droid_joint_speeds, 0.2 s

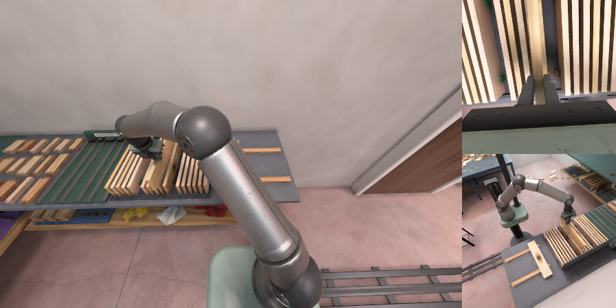R joints -43 40 12 78 -23 56 64, 481 466 200, 24 0 -97, -2 -100 -1, 15. Torso joints 578. Base. Camera 11 148 738, 67 -2 -74, -3 -100 0

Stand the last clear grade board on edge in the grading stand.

[-0.19, 0.52, 0.11, -0.88, -0.07, 0.30, 0.05, 1.00, 0.001, 0.000, 0.000, 0.00]
